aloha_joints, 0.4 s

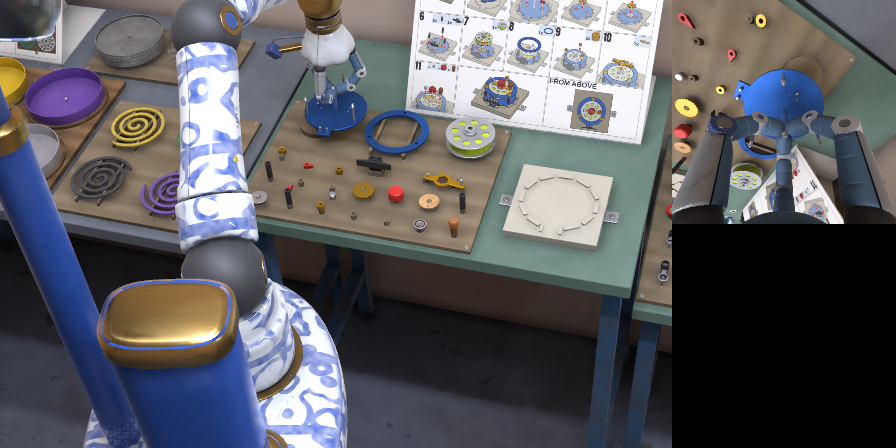R joints -10 53 -35 70 30 65 -8, 634 -91 89, 1 0 -100, 95 -31 1, 3, tips 0 -8 132, 9 5 132, -8 5 132. Torso joints 512. Base. Camera -878 -301 1317, 69 11 -71, 5 -99 -10
[-0.175, 0.923, -0.613, 1.222, 0.529, 1.140, -0.146, 0.02, 0.000, -0.008, 0.132, 0.009, 0.005, 0.132, -0.008, 0.005, 0.132, 0.512, 0.000, 0.000, 0.000]

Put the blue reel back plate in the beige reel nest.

[-0.052, 0.834, -0.622, 1.361, 0.507, 1.097, -0.328, 0.00, 0.000, 0.003, 0.123, -0.008, -0.004, 0.118, 0.008, -0.004, 0.118, 0.512, 0.000, 0.000, 0.000]
